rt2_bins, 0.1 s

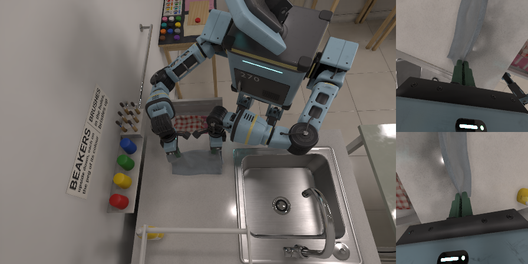R 555 -201 1027, 17 25 -95, 81 52 28, 3. L 467 -62 1029, 30 2 -95, -81 -52 -26, 3. Base. Camera 782 149 1975, -34 -30 -89, -48 87 -11

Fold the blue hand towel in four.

0 125 126 125 129 127 128 247 124 126 125 128 126 128 247 128 128 128
